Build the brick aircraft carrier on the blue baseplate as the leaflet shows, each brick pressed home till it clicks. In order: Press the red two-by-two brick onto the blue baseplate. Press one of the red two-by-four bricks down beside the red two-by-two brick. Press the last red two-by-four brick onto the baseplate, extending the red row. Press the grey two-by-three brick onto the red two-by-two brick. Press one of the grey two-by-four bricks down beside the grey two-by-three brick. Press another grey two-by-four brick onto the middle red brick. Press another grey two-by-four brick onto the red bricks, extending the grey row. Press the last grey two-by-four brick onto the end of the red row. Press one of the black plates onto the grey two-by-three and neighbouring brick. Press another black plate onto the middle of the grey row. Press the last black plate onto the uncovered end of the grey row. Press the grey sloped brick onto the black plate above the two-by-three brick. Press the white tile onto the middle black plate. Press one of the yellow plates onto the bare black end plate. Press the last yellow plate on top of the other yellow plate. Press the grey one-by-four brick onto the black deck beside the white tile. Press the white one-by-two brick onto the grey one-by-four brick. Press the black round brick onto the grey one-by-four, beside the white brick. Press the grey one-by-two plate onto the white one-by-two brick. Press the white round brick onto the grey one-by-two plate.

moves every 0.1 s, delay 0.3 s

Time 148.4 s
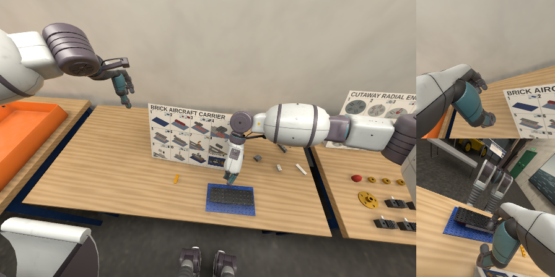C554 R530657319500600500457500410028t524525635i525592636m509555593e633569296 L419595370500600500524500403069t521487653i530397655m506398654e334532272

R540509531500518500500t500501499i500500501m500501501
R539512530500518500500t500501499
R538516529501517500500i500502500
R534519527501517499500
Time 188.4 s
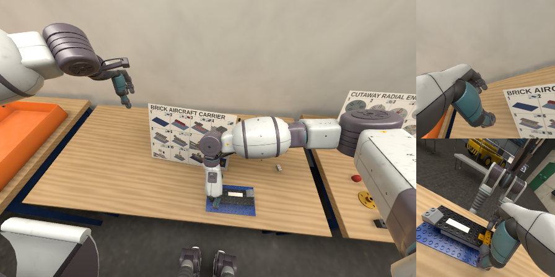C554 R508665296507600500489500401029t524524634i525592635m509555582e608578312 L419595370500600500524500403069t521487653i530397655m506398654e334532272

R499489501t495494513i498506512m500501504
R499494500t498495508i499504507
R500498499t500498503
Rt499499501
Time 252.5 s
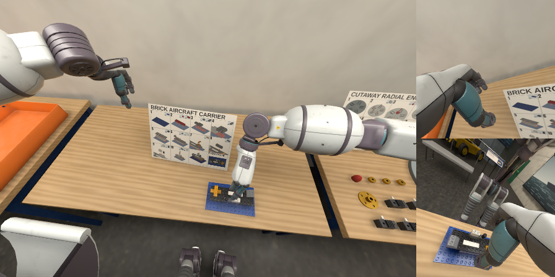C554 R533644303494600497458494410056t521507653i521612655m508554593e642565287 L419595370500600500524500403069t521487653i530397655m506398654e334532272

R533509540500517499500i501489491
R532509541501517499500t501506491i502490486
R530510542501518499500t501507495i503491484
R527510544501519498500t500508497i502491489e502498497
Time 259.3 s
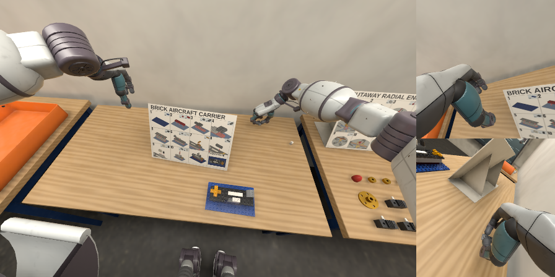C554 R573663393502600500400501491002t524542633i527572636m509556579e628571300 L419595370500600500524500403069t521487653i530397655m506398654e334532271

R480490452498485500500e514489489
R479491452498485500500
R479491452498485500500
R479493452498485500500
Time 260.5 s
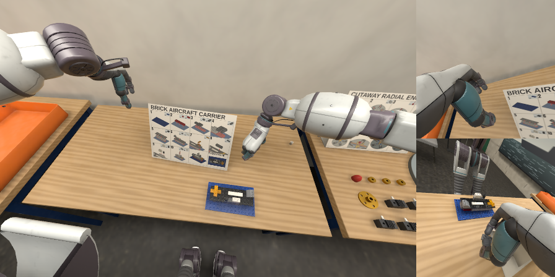C554 R547653332507600501428505431002t524541634i527572636m509556578e642563288 L419595370500600500524500403069t521487653i530397655m506398654e334532272

R479499452499484499500
R479500452499484499500
R480501453499484499500e486504514
R481502456499484499500
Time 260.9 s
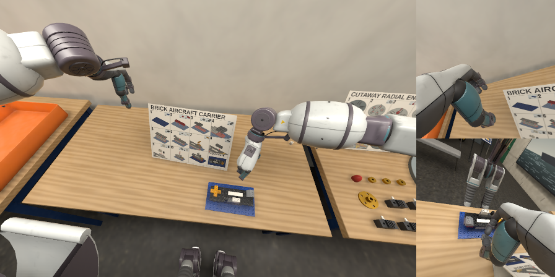C554 R539652311508600502446506416002t524541634i527572636m509556578e641564290 L419595370500600500524500403069t521487653i530397655m506398654e334532272

R483502462500483499500
R486504469500484499500
R492507480500489499500
R496510490499494500500
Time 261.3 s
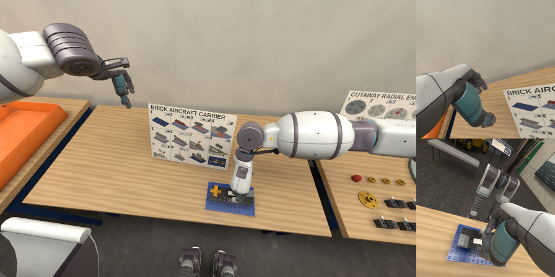C554 R531653293509599505468507405002t524541634i527572636m509556578e634566296 L419595370500600500524500403069t521487653i530397655m506398654e334532272

R499507497
R500503499
R500500500500500500500
hold
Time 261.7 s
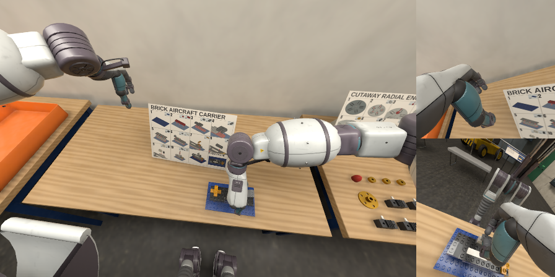C554 R528656287509599506479507402002t524541634i527571636m509556578e630570299 L419595370500600500524500403069t521487653i530397655m506398654e334532272

hold
hold
R501503500
R501506500
R501506500501500500500
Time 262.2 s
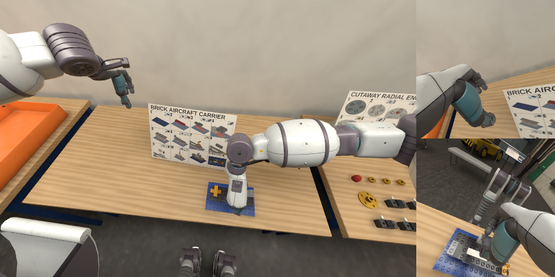C554 R528656287509599506479507402002t524541634i527571636m509556578e630570299 L419595370500600500524500403069t521487653i530397655m506398654e334532272

R500504500
R499502500
hold
hold
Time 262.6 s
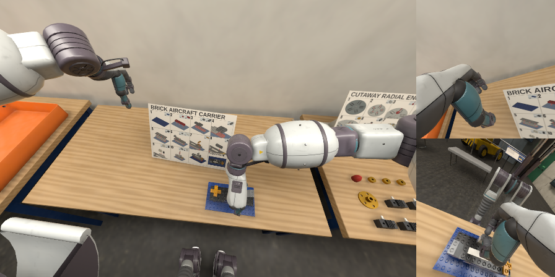C554 R529658287509599506479508403002t524541634i527571636m509556578e630571299 L419595370500600500524500403069t521487653i530397655m506398654e334532272

R501501501
hold
R502501500
R501501499
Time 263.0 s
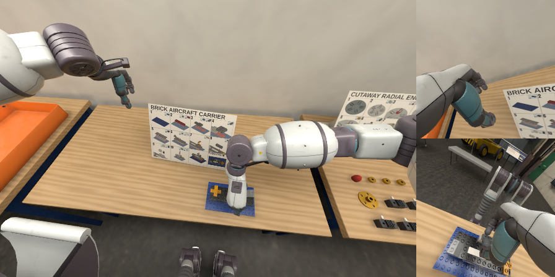C554 R528658287509599506479508403002t524541634i527571635m509556578e630571299 L419595370500600500524500403069t521487653i530397655m506398654e334532272

R500501498
hold
R499502499
R499502500
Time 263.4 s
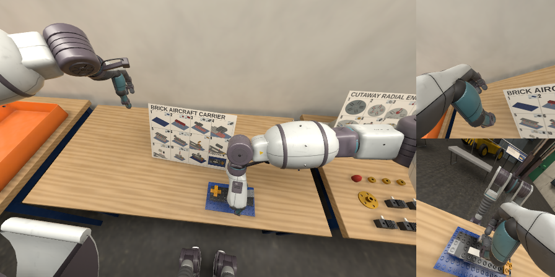C554 R529658287509599507479508403002t524541634i527571635m509556578e630571299 L419595370500600500524500403069t521487653i530397655m506398654e334532272

hold
R500502501
hold
hold
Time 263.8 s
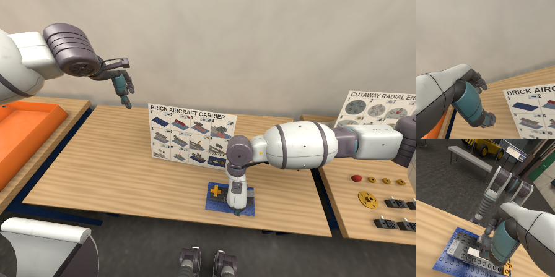C554 R528659287509599506479508403002t524541634i527571635m509556578e630571299 L419595370500600500524500403069t521487653i530397655m506398654e334532272

hold
R500503501
R500504501
R500505500
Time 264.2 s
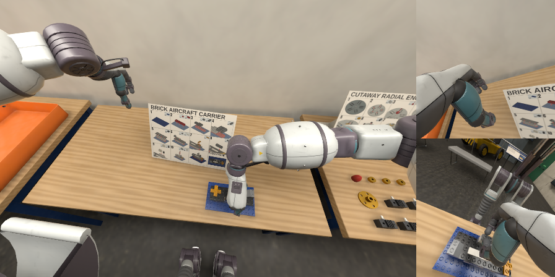C554 R528659287509599506479508403002t524541634i527571635m509556578e630571299 L419595370500600500524500403069t521487653i530397655m506398654e334532272

R501505500
hold
hold
R500502500t500504499i501496498
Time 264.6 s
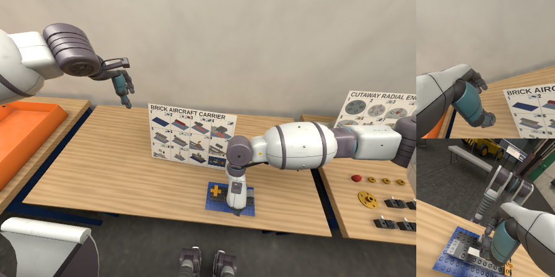C554 R529660287509599507479508403002t524541633i527571635m509556578e630571299 L419595370500600500524500403069t521487653i530397655m506398654e334532272

R500501500t500500501i500499500
Rt500499500i500501500
R500500500
Rt500498500i500502500
R500498500t500498500
R500494500t500497500i499506500m500499505
R501489500t500501500i499503500m500500507e502492502
R500485500t500498500i499505500m500500507e502490502
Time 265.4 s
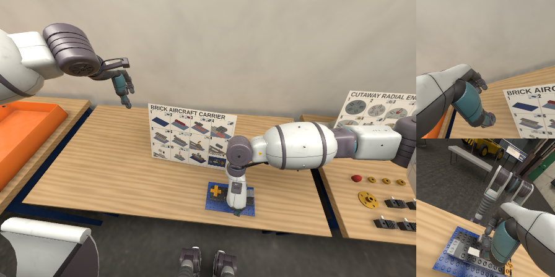C554 R528659287509599507479508403004t524539634i527572635m509556578e630571299 L419595370500600500524500403069t521487653i530397655m506398654e334532272

R500483500t500495500i499506500m500500508e502490502
R500485500t500491500i499509500m500500507
R500490500t500491501i499509500m500499506
R500494501t500495500
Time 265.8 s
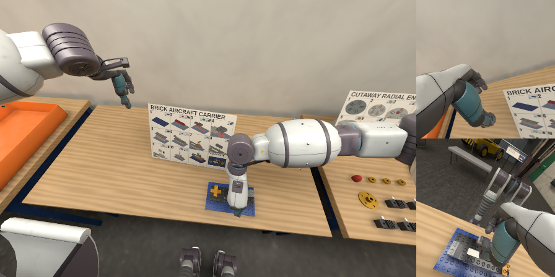C554 R528654287509599507479508403008t524538633i526577635m509555585e631567299 L419595370500600500524500403069t521487653i530397655m506398654e334532271

hold
hold
hold
hold
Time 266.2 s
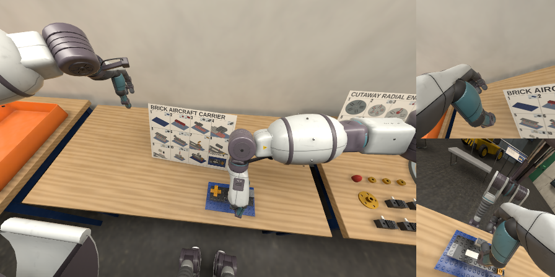C554 R529650287509599507479508403021t524529634i525587635m509554592e631566300 L419595370500600500524500403069t521487653i530397655m506398654e334532271

Rt501497504i499505506m500500505
Rt501486515i500518517m499504525
Rt501472519i501532518m497529550
Rt499464514i503531511m497567554
Rt499471505i506523502m498564537
Rt497484499m500547513
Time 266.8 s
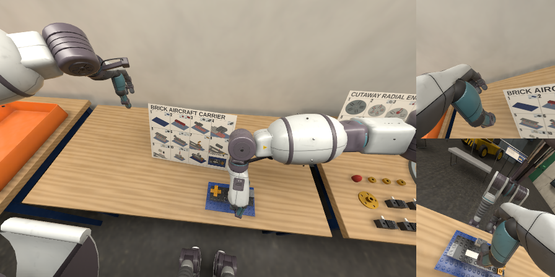C554 R529650287509599506479508403035t525521643i524600648m508554608e631566300 L419595370500600500524500403069t521487653i530397655m506398654e334532271

Rt497494498m501522500
Rt498498499m500510499
Rm500505499
hold
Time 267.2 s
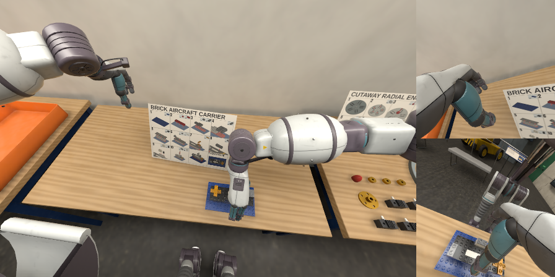C554 R529650287509599506479508403118t523488652i530629654m505623656e631566300 L419595370500600500524500403069t521487653i530397655m506398654e334532271

Rt500507501i500499500m500499500
R503497503500499501500t500511502i500496501m500495500
R508494507499498501500t500513501i500493500m500492500
R515493514499498501500t500512500i500493499m500489500
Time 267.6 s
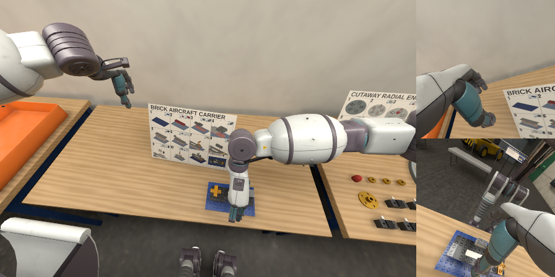C554 R529650287509599506479508403119t522488652i530629654m506630654e631566300 L419595370500600500524500403069t521487653i530397655m506398654e334532271

R521495519499498500500t500511500i500493499m500489500
R527496524500497500500t500511500i500493499m500489500
R530497528500497500500t500511500i500491500m500489500
R532497530500497500500t500512500i500490500m500489500
